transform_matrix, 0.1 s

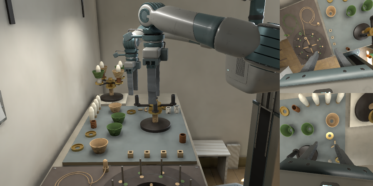R 598 -205 158, -1 0 -100, -42 -91 0, 76. L 594 300 294, 0 0 -100, -36 -93 0, 70. Base. Camera 760 1056 564, -15 -94 -31, -99 17 -3
right matrix: 0.906 -0.423 -0.006 0.598 -0.423 -0.906 0.005 -0.205 -0.007 -0.002 -1.000 0.158; gripper: 0.076
left matrix: 0.933 -0.360 0.001 0.594 -0.360 -0.933 -0.002 0.300 0.001 0.002 -1.000 0.294; gripper: 0.070
base: 0.000 0.000 0.000

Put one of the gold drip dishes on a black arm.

right matrix: 0.959 -0.282 0.001 0.609 -0.282 -0.959 0.002 -0.230 0.001 -0.002 -1.000 0.097
left matrix: 0.933 -0.360 0.000 0.595 -0.360 -0.933 -0.002 0.300 0.001 0.001 -1.000 0.294
